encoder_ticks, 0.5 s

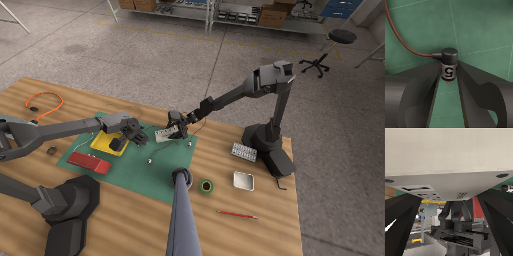R joints 60 21 119 121 25 -139, 247 7 37, 5 82 -56, -100 6 -1, 55. L joints 58 17 110 2 61 -172, 241 165 14, -10 10 -99, -75 -66 1, 14. Camera -97 -20 649, 47 -15 -87, -31 -95 0
2734,2292,3404,3423,2332,462,55,2711,2236,3305,2071,2738,95,14

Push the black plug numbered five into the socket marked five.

2734,2292,3404,3423,2331,463,45,2702,2225,3248,2081,2792,158,4
